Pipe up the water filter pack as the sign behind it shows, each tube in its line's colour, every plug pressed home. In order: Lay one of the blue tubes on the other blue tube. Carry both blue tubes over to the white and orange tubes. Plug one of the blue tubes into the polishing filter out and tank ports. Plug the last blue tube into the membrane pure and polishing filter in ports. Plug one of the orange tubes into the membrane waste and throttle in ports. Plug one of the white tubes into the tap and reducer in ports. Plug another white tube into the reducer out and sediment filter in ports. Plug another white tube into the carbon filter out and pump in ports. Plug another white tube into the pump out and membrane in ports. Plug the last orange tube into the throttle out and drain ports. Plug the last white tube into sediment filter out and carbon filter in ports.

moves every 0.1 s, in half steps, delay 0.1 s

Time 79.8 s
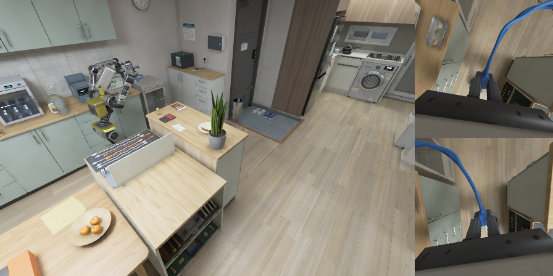C537 R291686773514597521584499446013e305651695 L242686804514597522584500446013e165655788

B462499508
B466500507
B471500506
B475500505
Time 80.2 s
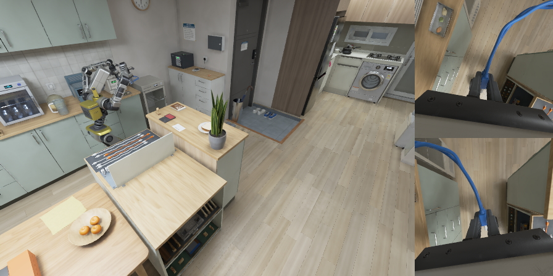C537 R281686762514597522585499448013e297651685 L232686792514596522585500448013e155655775

B479500504
B483500504
B488500503
B493500501
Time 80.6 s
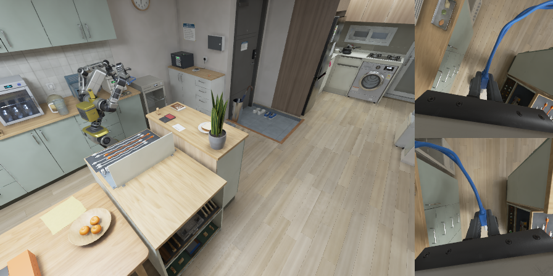C537 R276686757514597522586499449013e293651679 L226686786514596522586500449013e150655768

hold
hold
hold
hold
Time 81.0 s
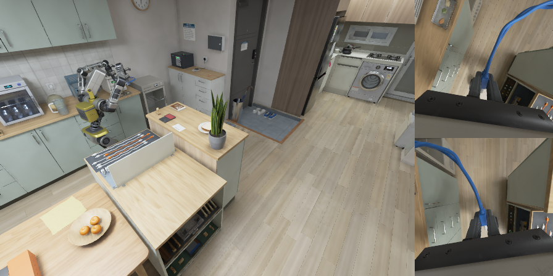C537 R276686756513597522586500449013e293651679 L226686785514597522586500449013e150655767

hold
B500500497
B499500490
B498500479
B497500467
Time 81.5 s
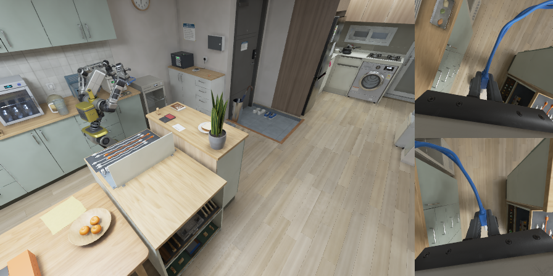C537 R278686754514597521584499446013e292651675 L229686784514597522584500446013e153655768

B496500456
R502500499 L502500499 B495500447
B494500439
B493501432
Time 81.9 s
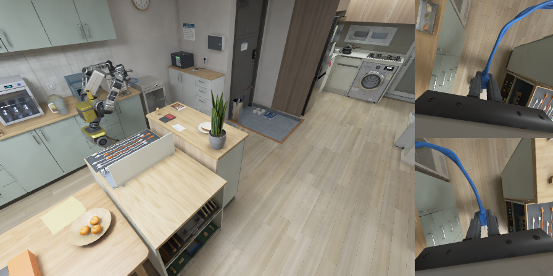C537 R288686738517597519575500434013e289651659 L244686776517597519575500434013e166655772

R500500498 B493501427
B493501424
B493500422
B493500422
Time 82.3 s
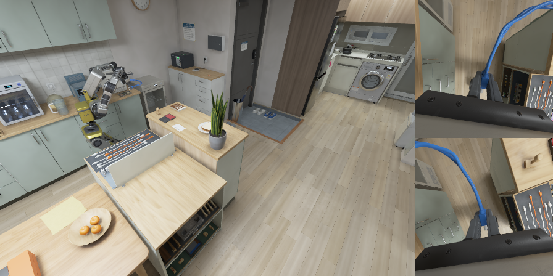C537 R297686714521597514558500418013e280651636 L263686761521597515558500418013e186655775

B493500424
L500500500 B493501428
B494501433
B494500440
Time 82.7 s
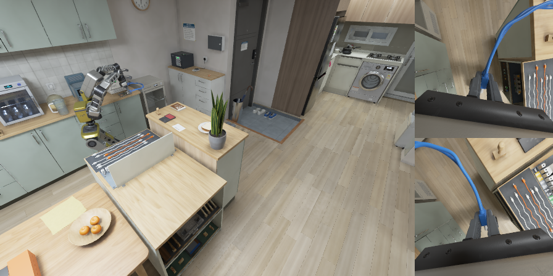C537 R300686689524597510539500408013e267651617 L277686742524597510538500408013e205655773

B495500448
B496500458
R500498502 B497500468
B498500479
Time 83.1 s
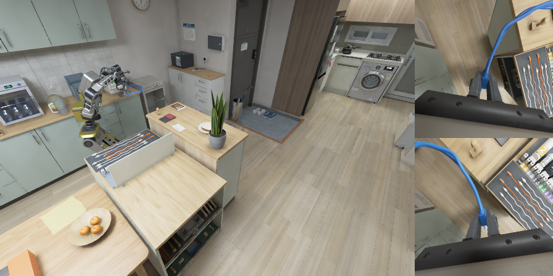C537 R299686674525597506526500403013e256651607 L283686730525597507526500403013e216655770

R500500502 L500498502 B499500490
R499500504
L499500504
R500500500
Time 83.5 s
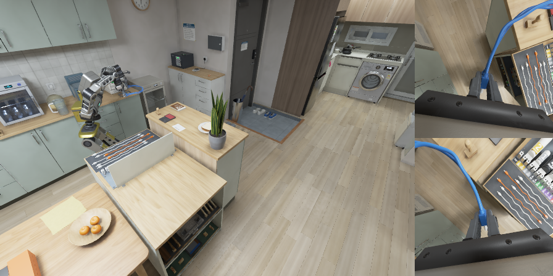C537 R298686672525597506524499403013e255651606 L284686728525597506524500403013e217655769

hold
hold
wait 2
B501500493
B504500478
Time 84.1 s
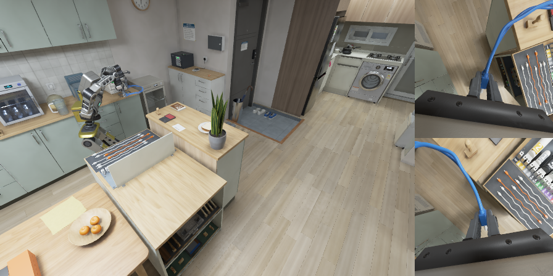C537 R298686672525597506524499403013e255651606 L284686728525597506524500403013e218655769

R500500498 B508500460
L503500497 B510499446
B511499438
B512499437
